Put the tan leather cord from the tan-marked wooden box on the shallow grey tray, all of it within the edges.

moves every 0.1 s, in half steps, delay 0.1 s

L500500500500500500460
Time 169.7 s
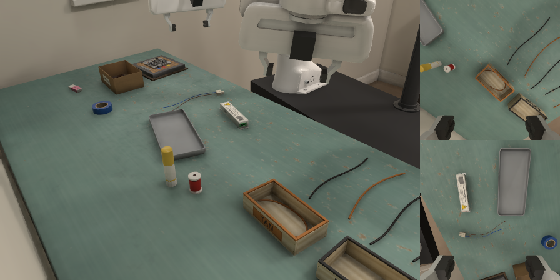C532 R479563493503599487405498468080e580488559 L531560395493599512597509478080e647483423

R495498510 L500506497499510501460
R488494522 L500514492497526503460
R480490537 L500522489496544504500
R475486547 L501526486494556505467
R471484557 L501530486494566505500
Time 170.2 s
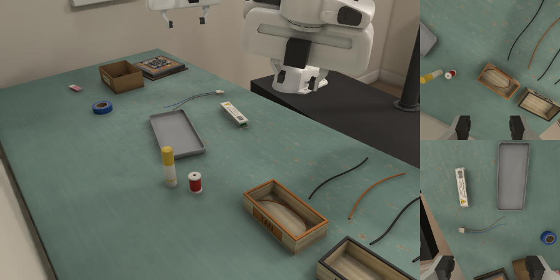C532 R476561499503599487405498468080e580488560 L531563393493599511588511455040e646483423

R468482562 L501532486493574507500
R466482567 L501532486493576507500
R466482567 L502530485493576507500
R466484561 L501532483493576504500
R471486554e490498501 L499534484493576504500
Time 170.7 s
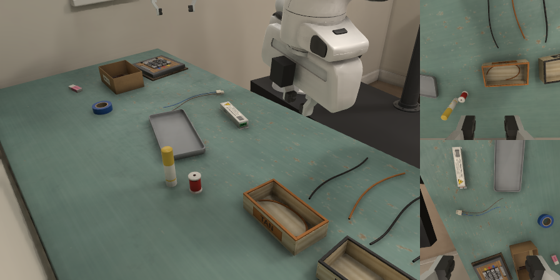C532 R467556516503599486405498467080e579487562 L531572389495599509536510407032e643483421

R477488543 L499532484494576505500
R483490532 L502532482494576505500
R491494519 L502532485494576505500
L501532486494578505500
R499500501 L501532483494578503500
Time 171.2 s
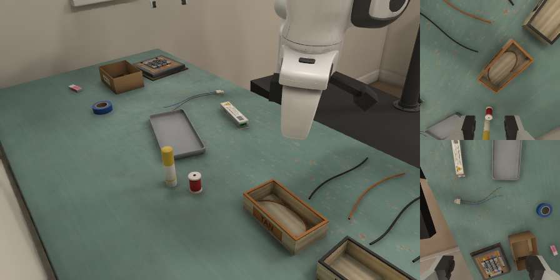C532 R463554525503599486405498467080e577486562 L531581385496600507463505407032e638484419

L499532484494576503500
L501534486494576503500
L501532486496576504500
L502532487496576504500
L502534487496576501500
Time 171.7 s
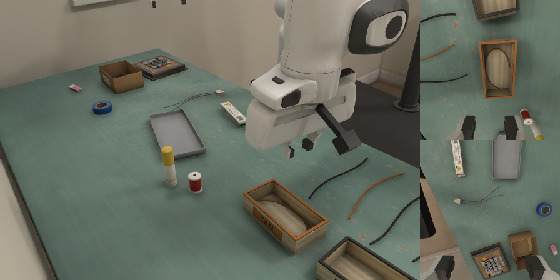C532 R463554525503599487405498468080e577486562 L531589381497600505409499458032e633485417

L502534487496576501500
L499534487496576501500
L500534489496578501500
L499534490496578501500
L502534490497576500500
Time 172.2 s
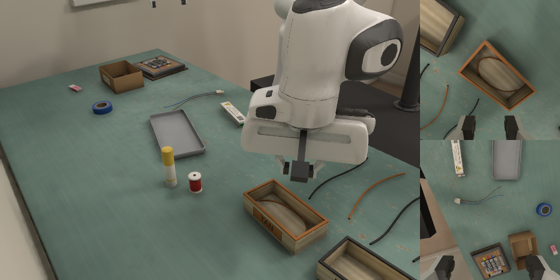C532 R463554525503599487405498468080e577486562 L532599377499600502405498532032e627487415

L502534490497576500500
L500540492497570500500
L500544494497560500500
L500546494497538500500
L502544496500516500500
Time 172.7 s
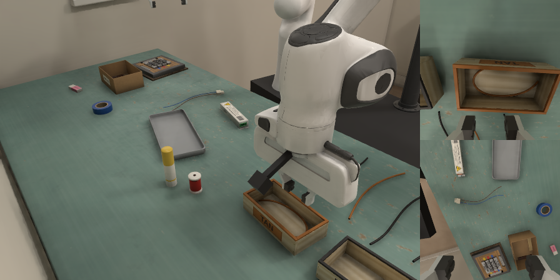C532 R463554525503599487405498468080e577486562 L532608375500600500441500581032e620489413

L500532500500502500500
L500514500
hold
hold
L500504500
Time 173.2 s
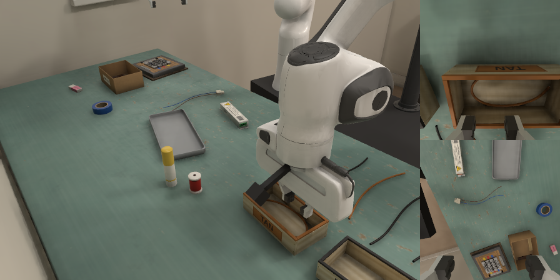C532 R463554525503599487405498468080e577486562 L532615375500600500446500584032e616491411

L501520501
L501538501
L501544501
L500536500
L500520500
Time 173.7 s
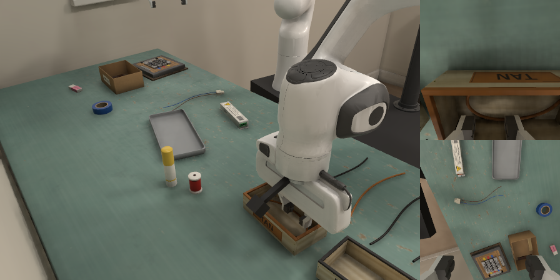C532 R463554525503599487405498468080e577486562 L532623375500600500446500584032e612494410

hold
hold
L500500500
hold
L501502499
L501508499
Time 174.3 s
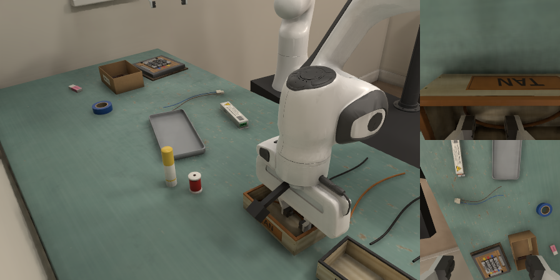C532 R463554525503599487405498468080e577486562 L532624375500600500446500584032e610495409

L501512499
L500512500
L500510500
L500500500
hold
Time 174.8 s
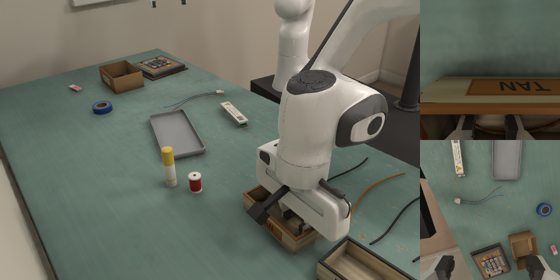C532 R463554525503599487405498468080e577486562 L532626375500600500446500584032e609495409

hold
hold
hold
hold
L497502506
L495502513
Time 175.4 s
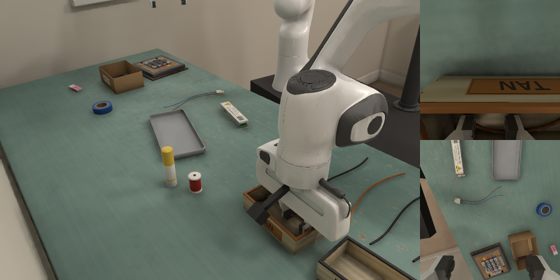C532 R463554525503599487405498468080e577486562 L532626375500600500446500584032e609495409

L492502521
L488502528
L485502533
L486502535
L487502531
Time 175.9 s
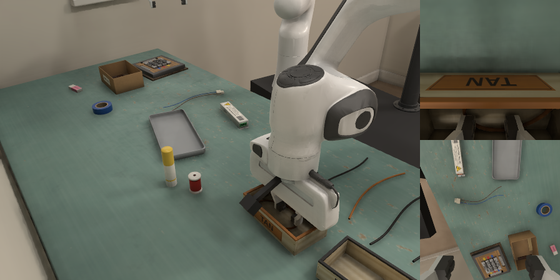C532 R463554525503599487405498468080e577486562 L529626380500600500446500584032e609495410

L488502525
L494502511
L501500499
L505496493
L502492493
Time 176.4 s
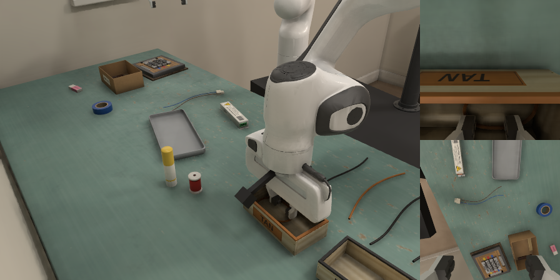C532 R463554525503599487405498468080e577486562 L528626385500600500446500584032e608495412

L505488485
L511490471
L514496465
L511500471
L506500483
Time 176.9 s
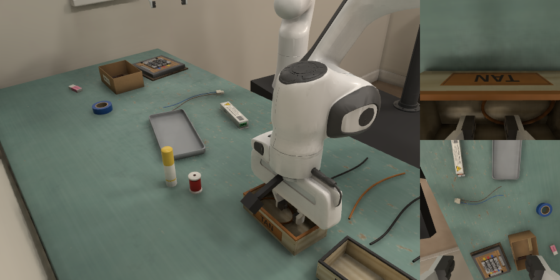C532 R463554525503599487405498468080e577486562 L530624379500600500446500584032e610495410

hold
hold
hold
L500508500
L500514500
L500514500
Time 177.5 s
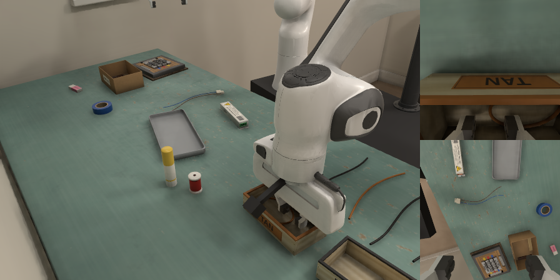C532 R463554525503599487405498468080e577486562 L531625377500600500446500584032e610495410

L500508500501500499468
L500504500
hold
hold
hold
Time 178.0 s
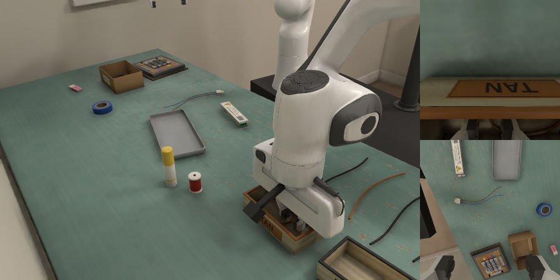C532 R463554525503599487405498468080e577486562 L531627377501600501446500584013e608496409

hold
L500498500
L500478500499500501500
L500454500
L497430500494498505500
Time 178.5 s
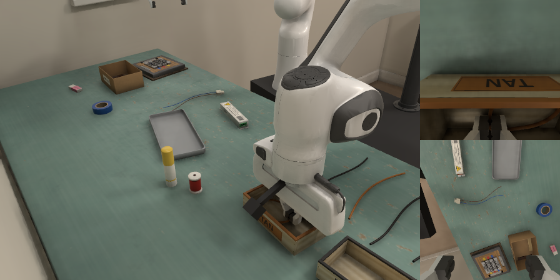C532 R462554525503599487405498468080e577486562 L531625377500600500446500584002e610495409

L497418500490498509500
L497406503482498519500
L491400508475496526500
L481406526473496530500
L469416543473498530500
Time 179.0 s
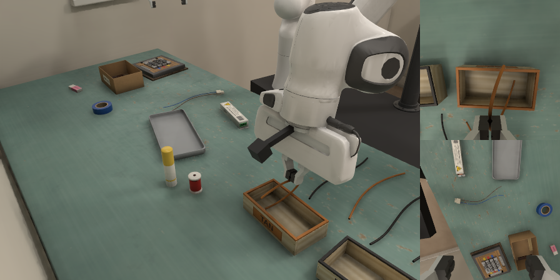C532 R463554525503599487405498468080e576486563 L530602378486598486444504583002e627487416

L459442559475498529500
L456466570476498527500
L455486575479498527500
L455494572479500527500
L455502572478500526500
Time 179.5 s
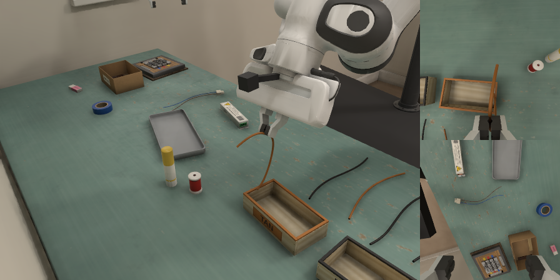C532 R463554525503599487405498468080e577486562 L518587396460583461439507579002e634484420

L452504580476498527500
L447502587478498529500
L445500591481498526500
L445500591487498518500
L447500593494500511500
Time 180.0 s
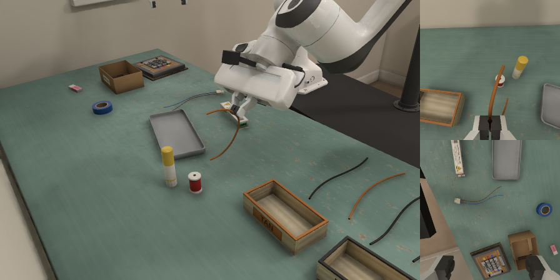C532 R463554525503599487405498468080e577486562 L504587418443562446435507576002e624487423

L448502591500500506500
L448504591503498503500
L448504591503498503500
L448504591
L448504591503498503500
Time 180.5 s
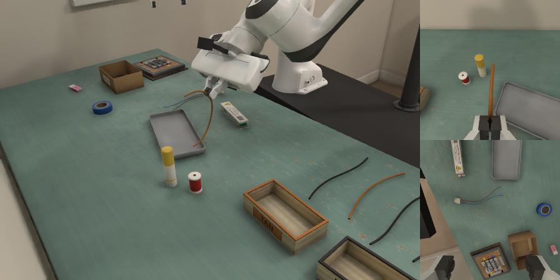C532 R463554525503599487405498468080e577486562 L489588443441559445434504575002e610493429

L450504593
L451504589503498503500
L453504582
L459504573501500501500
L466502561501500501500
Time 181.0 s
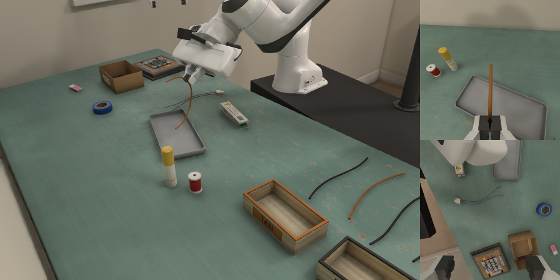C532 R463554525502599487405498468080e577486562 L476589467442559444432502573002e596504436

L473502550
L479504536501500501500
L485504525
hold
L497500503
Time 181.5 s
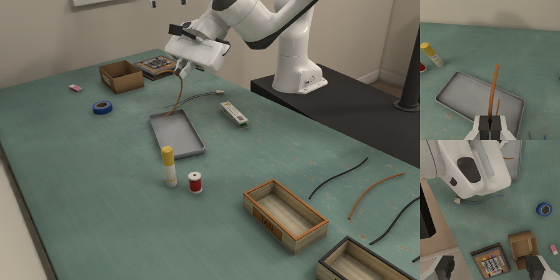C532 R463554525503599487405498468080e577486562 L470589478441559445431500573002e590513442

hold
hold
hold
hold
hold
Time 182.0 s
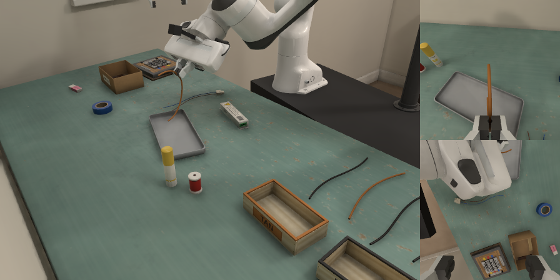C532 R463554525503599487405498468080e577486562 L470589478441559445432500573002e589513442

hold
hold
hold
hold
L503516497
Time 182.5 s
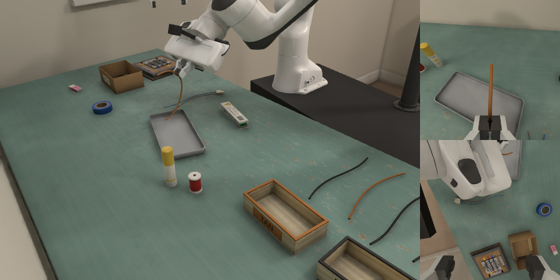C532 R463554525503599487405498468080e577486562 L470589478441559445432500573002e589513442

L506532492
L509544481
L513546469
L517546457
L519544447
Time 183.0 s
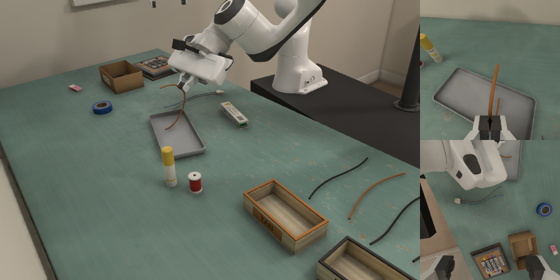C532 R463554525503599487405498468080e577486562 L472599473441559445432500573002e589514441

L516542441500500500500
L512544442
L508548447
L503552451
L500552456
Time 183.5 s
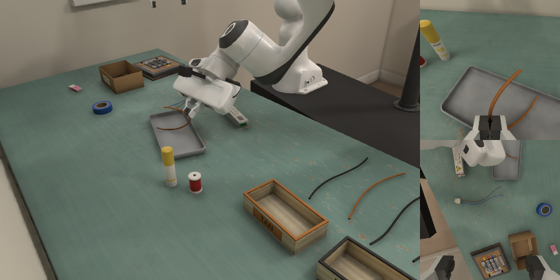C532 R463554525503599487405498468080e577486563 L476611458441559445432500573002e588512437

L497544467
L498532477
L498522483
hold
L500504497
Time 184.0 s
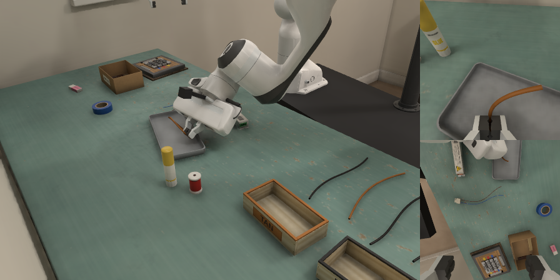C532 R463554525503599487405498468080e577486562 L475621450441559445432500573002e585516435

hold
L500500500
hold
hold
hold
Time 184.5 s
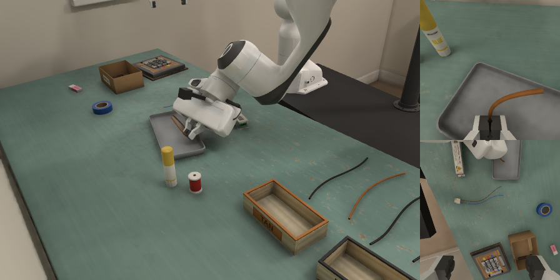C532 R463554525503599487405498468080e577486562 L475621450441559445432500573002e585516434

L500500500500500500516
hold
hold
hold
hold
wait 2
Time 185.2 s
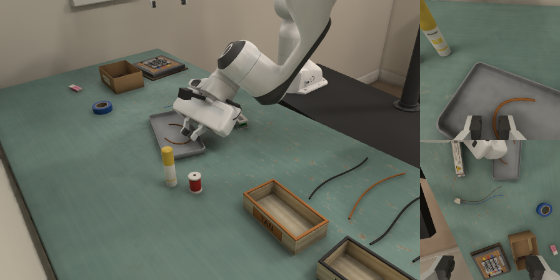C532 R463554525503599487405498468080e577486562 L475621450441559445432500573018e585517434

L501488501
L504468504
L512444508
L522432509500500500522
L533424513
L546422517
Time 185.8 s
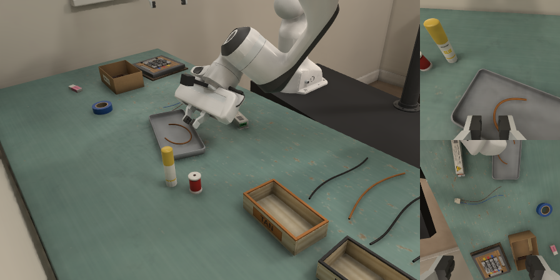C532 R463554525503599487405498468080e577486563 L478610452441559445432500573018e590510434

L559424519
L567430520
L564440520
L559448519
L548458513
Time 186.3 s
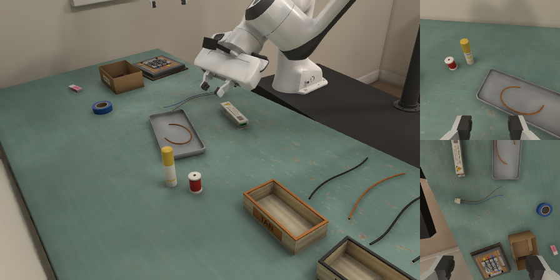C532 R463554525503599487405498468080e576486563 L493591457440559445432499573040e608495434

L538468511
L524482505
hold
hold
L499500501
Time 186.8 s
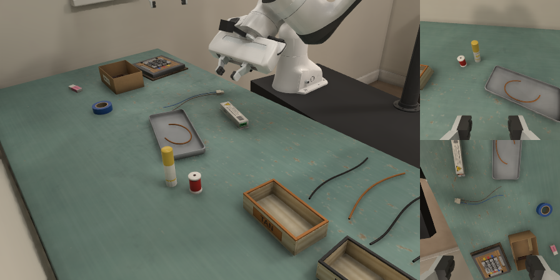C532 R463554525503599487405498468080e577486563 L502584459441559445432500573040e617491434

hold
hold
L500498503
hold
hold
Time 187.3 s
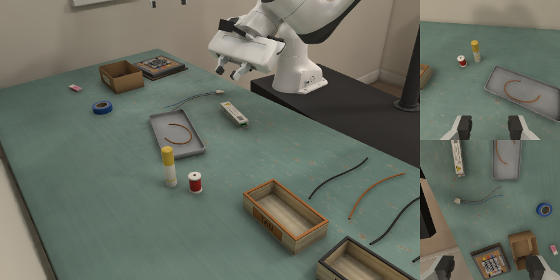C532 R463554525503599487405498468080e577486562 L502583459441559445432500573040e617491434

hold
hold
hold
hold
hold
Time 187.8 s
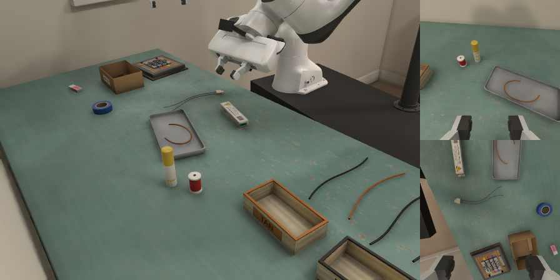C532 R463554525503599487405498468080e577486563 L502583459441559445432500573040e617491434

hold
hold
hold
hold
hold
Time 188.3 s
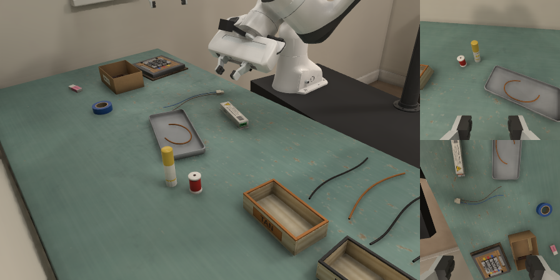C532 R463554525503599487405498468080e577486563 L502583459441559445432500573040e617491434

done
